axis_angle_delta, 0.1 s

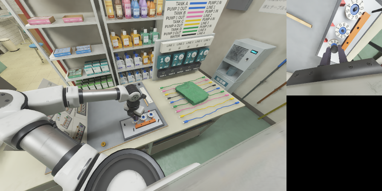R 557 -92 87, 0 0 -100, -76 -65 0, 23. Base. Camera 244 -29 631, 64 -24 -73, -36 -93 0

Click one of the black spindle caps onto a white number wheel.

position: 0.1 0.1 -0.9; rotation: -0.66 0.22 -0.72 0.6; gripper: 1.4
base: 0.0 0.0 0.0
